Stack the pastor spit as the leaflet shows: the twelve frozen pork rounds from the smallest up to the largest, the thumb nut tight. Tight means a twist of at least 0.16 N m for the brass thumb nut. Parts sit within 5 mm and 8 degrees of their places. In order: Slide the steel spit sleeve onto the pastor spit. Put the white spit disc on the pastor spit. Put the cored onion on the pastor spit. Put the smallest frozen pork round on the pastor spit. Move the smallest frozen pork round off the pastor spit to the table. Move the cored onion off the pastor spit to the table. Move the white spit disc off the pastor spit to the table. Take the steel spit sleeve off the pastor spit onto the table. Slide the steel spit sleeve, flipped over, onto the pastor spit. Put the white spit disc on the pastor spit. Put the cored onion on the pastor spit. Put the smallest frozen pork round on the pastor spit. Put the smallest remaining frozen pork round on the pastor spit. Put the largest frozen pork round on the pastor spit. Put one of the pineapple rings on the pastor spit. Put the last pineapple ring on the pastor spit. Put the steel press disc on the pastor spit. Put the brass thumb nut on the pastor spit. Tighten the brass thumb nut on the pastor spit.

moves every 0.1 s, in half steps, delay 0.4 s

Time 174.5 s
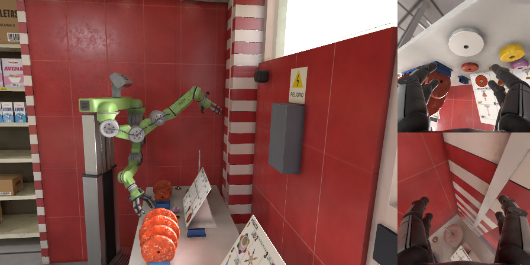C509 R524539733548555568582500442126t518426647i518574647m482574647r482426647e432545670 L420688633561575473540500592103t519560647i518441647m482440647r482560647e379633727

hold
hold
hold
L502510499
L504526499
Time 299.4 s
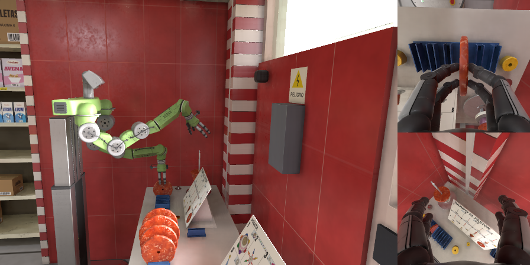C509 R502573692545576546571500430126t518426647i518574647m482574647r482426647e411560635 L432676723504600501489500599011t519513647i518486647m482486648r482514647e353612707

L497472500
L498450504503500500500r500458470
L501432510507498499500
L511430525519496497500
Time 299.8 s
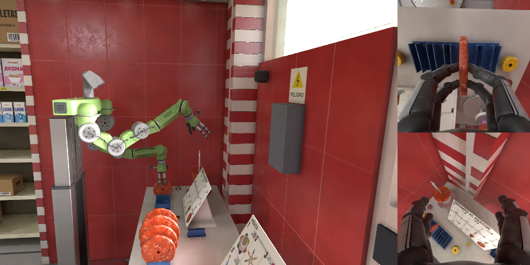C509 R502573692545577546571500430126t518426647i518574647m482574647r482426647e411560635 L431677723503600501489500599008t519511646i518487646m482488646r482512646e353612707

L520434541530496495500
L526434549536496493500
L528430548539498493500
L526428543539500493500
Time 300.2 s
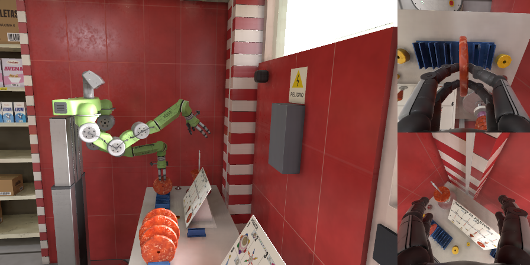C509 R502573692545577546571500430126t518426647i518574647m482574647r482426647e411560635 L432668724504600503488498599008t519511646i518487646m482488646r482512646e353608707

L527428540536502493500
L527428540538504492500
L528430536538504492500
L530434532538506492500
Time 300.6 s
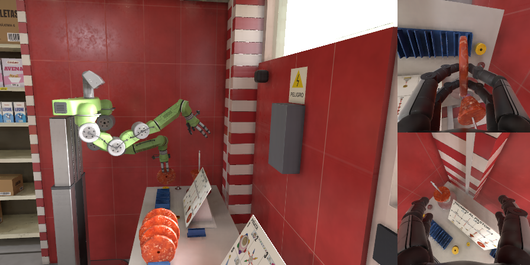C509 R502573692545577546571500430126t518426647i518574647m482574647r482426647e411560635 L436656734507597523485478596008t519511646i518487646m482488646r482512646e357606707

L533436529538508492500
L535438525538510492500
L537442521538510492500
L537446516536512493500
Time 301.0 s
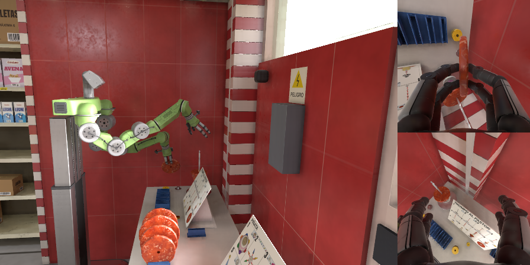C509 R502573692545576546571500430126t518426647i518574647m482574647r482426647e410560635 L443639745513585551485451586008t519511646i518487646m482488646r482512646e361605706

L537448513536514493500
L541454507536514493500
L541458505536514493500
L543464500536516493500
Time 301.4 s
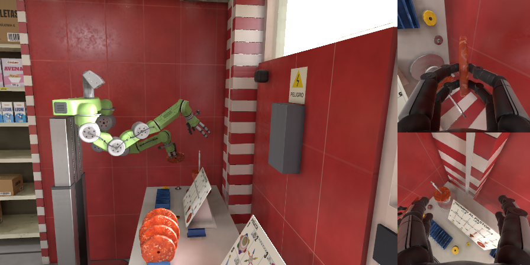C509 R502573692545577546571500430126t518426647i518574647m482574647r482426647e410560635 L452626751521569570487431571008t519511646i518487646m482488646r482512646e365606705

L546468495534518494500
L546476489536518496500
L546480487536520496500
L550490481534520497500
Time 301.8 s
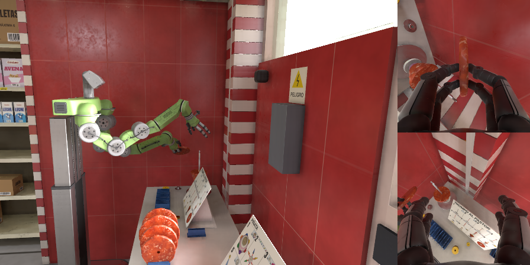C509 R502573692545576546571500430126t518426647i518574647m482574647r482426647e410560635 L460617754529551581490418556008t519511646i518487646m482488646r482512646e368608703

L551496480534520497500
L553506479534520497500
L556512479534520500500
L557518480531520500500
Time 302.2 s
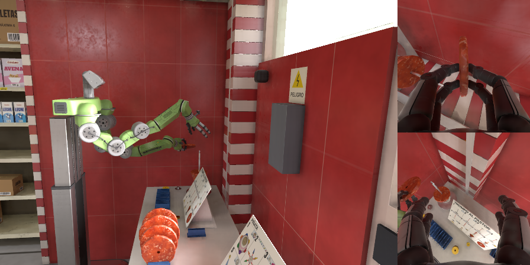C509 R502573692545577546571500430126t518426647i518574647m482574647r482426647e410560635 L472610754542526587493406532008t519511646i518487646m482488646r482512646e369610702

L552524484527520501500
L538522489520514502500
L520514493513508500500
L507504496
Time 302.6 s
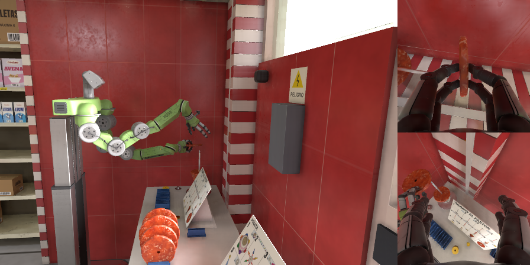C509 R502573692545576546571500430126t518426647i518574647m482574647r482426647e410560635 L484610750554505584495401509008t519511646i518487646m482488646r482512646e373613701

Le501520502
hold
hold
L497504500
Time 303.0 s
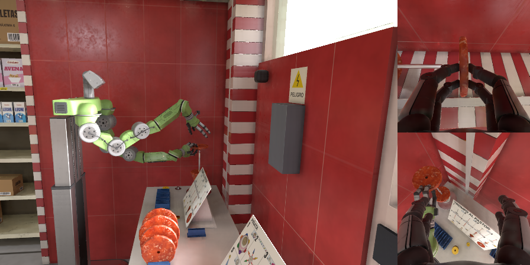C509 R502573692545577546571500430126t518426647i518574647m482574647r482426647e410560635 L493614747561494579496400495008t519511646i518487646m482488646r482512646e377615701

L496510501501500502500
L494512500503500503500
L494512500
L496514498
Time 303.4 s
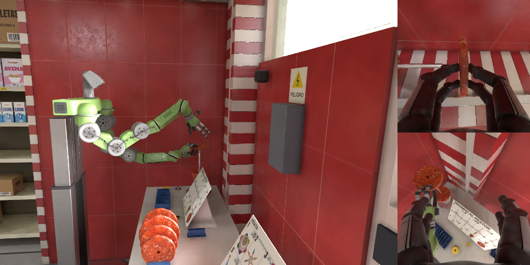C509 R502573692545576546571500430126t518426647i518574647m482574647r482426647e410560635 L493614747562494578496400495008t519511646i518487646m482488646r482512646e377616702

Re503496500 L496514498e503512500
L497514497
L499514498
L499508498
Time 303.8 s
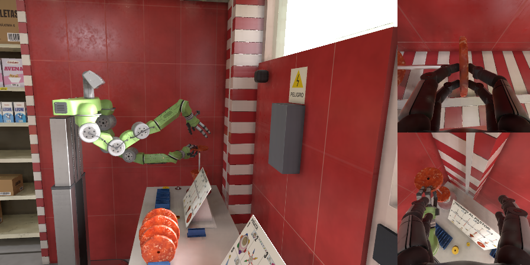C509 R502573692545577546571500430126t518426647i518574647m482574647r482426647e410560635 L493617748562494578498400494008t519511646i518487646m482488646r482512646e377617702

L496508498
hold
hold
hold
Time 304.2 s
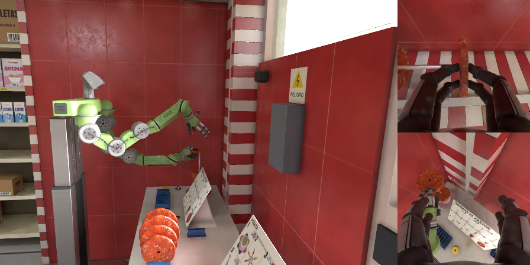C509 R502573692545576546571500430126t518426647i518574647m482574647r482426647e410560635 L493621748562494578498400494008t519511646i518487646m482488646r482512646e377619702

L497500500
L497506500
L497514497
L497520497500500500500t499476487i500535478m500535479r500466479
